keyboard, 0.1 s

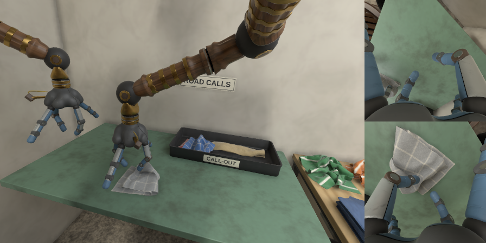R -171 424 597, -1 100 0, -95 -1 32, 45, tips 0 -32 179, 145 0 158, 0 32 179, -145 0 159. L -457 338 702, 0 100 0, -93 0 36, 55, tips 0 37 179, 146 0 157, 0 -37 179, -146 0 157. Base. Camera 485, 2 36 93, 100 -6 0

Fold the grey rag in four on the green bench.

R> d6 r9 s2 j1 x1
